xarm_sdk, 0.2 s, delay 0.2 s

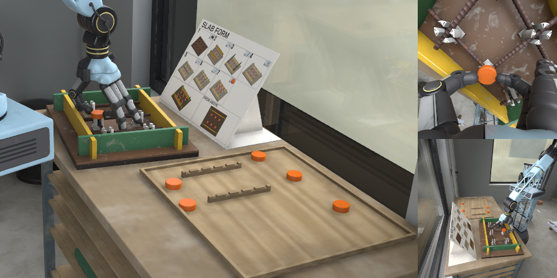R 647 341 859, 3 2 -100, 35 -94 -1, 33, tips 0 -30 156, 30 108 170, 0 26 158, -30 94 176. Camera -492 -1058 1556, 70 60 -39, 67 -74 6
arm.set_servo_cartesian([646.8, 341.2, 858.9, -179.4, -2.1, 20.7])
arm.set_gripper_position(182)
arm.move_thumb(0.0, -29.8, 155.7)
arm.move_index(30.3, 108.1, 170.2)
arm.move_middle(0.0, 26.1, 158.1)
arm.move_ring(-30.3, 94.4, 175.9)

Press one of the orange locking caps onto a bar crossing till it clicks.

arm.set_servo_cartesian([647.9, 341.1, 857.9, -179.4, -2.0, 20.7])
arm.set_gripper_position(95)
arm.move_thumb(0.0, -7.5, 146.4)
arm.move_index(30.3, 108.2, 170.4)
arm.move_middle(0.0, -7.6, 139.5)
arm.move_ring(-30.3, 94.5, 175.8)
